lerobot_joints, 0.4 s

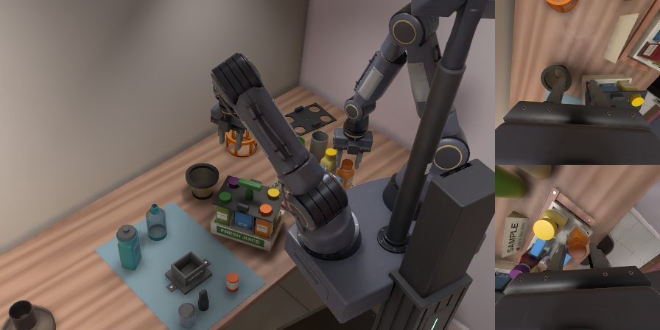R joints -47 41 -32 133 5 18 50, 308 -112 901, 0 0 -100, -57 -82 0, 46. L joints 5 39 12 95 -34 54 -31, 499 196 961, 0 0 -100, -84 -54 0, 46. Torso joints 575. Base. Camera -639 826 2092, 62 -38 -68, -49 -87 4
{"right_j1.pos": -46.9, "right_j2.pos": 40.9, "right_j3.pos": -32.2, "right_j4.pos": 132.9, "right_j5.pos": 4.7, "right_j6.pos": 17.8, "right_j7.pos": 50.1, "right_grip.pos": 42, "left_j1.pos": 5.1, "left_j2.pos": 38.6, "left_j3.pos": 11.8, "left_j4.pos": 94.8, "left_j5.pos": -34.5, "left_j6.pos": 53.8, "left_j7.pos": -30.9, "left_grip.pos": 42, "t1.pos": 574.9, "forward.pos": 0.0, "left.pos": 0.0, "turn_left.pos": 0.0}

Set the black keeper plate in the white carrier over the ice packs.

{"right_j1.pos": -49.7, "right_j2.pos": 37.2, "right_j3.pos": -35.2, "right_j4.pos": 131.9, "right_j5.pos": 3.4, "right_j6.pos": 22.8, "right_j7.pos": 50.8, "right_grip.pos": 42, "left_j1.pos": 5.1, "left_j2.pos": 38.6, "left_j3.pos": 11.8, "left_j4.pos": 94.8, "left_j5.pos": -34.5, "left_j6.pos": 53.8, "left_j7.pos": -30.9, "left_grip.pos": 42, "t1.pos": 575.0, "forward.pos": 0.1, "left.pos": -0.1, "turn_left.pos": 0.0}
